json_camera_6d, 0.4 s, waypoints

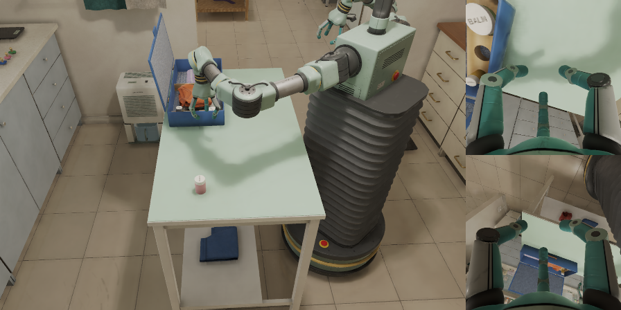R 458 -580 1829, -32 59 74, -22 71 -67, 60, tips 0 -38 147, 33 19 147, -33 19 147. L -109 -169 1512, 4 77 64, 86 30 -41, 57, tips 0 37 146, 32 -18 147, -32 -18 147. Base. Camera 1855, -1 -75 -66
{"right": {"position": [0.458, -0.580, 1.829], "rotation": [0.921, 0.378, 0.095, -0.222, 0.710, -0.668], "gripper": 0.060, "thumb": [0.000, -0.038, 0.147], "index": [0.033, 0.019, 0.147], "middle": [-0.033, 0.019, 0.147]}, "left": {"position": [-0.109, -0.169, 1.512], "rotation": [0.505, -0.569, 0.649, 0.863, 0.301, -0.407], "gripper": 0.057, "thumb": [0.000, 0.037, 0.146], "index": [0.032, -0.018, 0.147], "middle": [-0.032, -0.018, 0.147]}, "base": [0.000, 0.000, 0.000]}

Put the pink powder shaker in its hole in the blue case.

{"right": {"position": [0.458, -0.580, 1.829], "rotation": [0.921, 0.378, 0.095, -0.222, 0.710, -0.668], "gripper": 0.060, "thumb": [0.000, -0.038, 0.147], "index": [0.033, 0.019, 0.146], "middle": [-0.033, 0.019, 0.147]}, "left": {"position": [-0.112, -0.099, 1.440], "rotation": [0.483, -0.577, 0.659, 0.875, 0.302, -0.378], "gripper": 0.058, "thumb": [0.000, 0.037, 0.146], "index": [0.032, -0.019, 0.147], "middle": [-0.032, -0.019, 0.147]}, "base": [0.000, 0.000, 0.000]}
